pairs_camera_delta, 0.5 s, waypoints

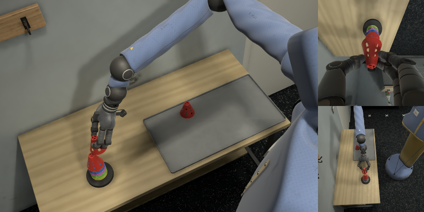R -254 133 1549, -38 71 60, 38 71 -60, 31, tips 0 -27 176, 15 28 177, -15 24 177. Base. Camera 1570, -8 -59 -80

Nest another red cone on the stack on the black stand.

position x=-30 y=+24 z=-3 rotation rx=+0.2 ry=-0.1 rz=+0.2 grip=-14 thumb thumb_x=+0 thumb_y=+9 thumb_z=-3 index index_x=+0 index_y=-8 index_z=-2 middle middle_x=+0 middle_y=-6 middle_z=-2 | base forward=+0 left=+0 turn_left=+0.0
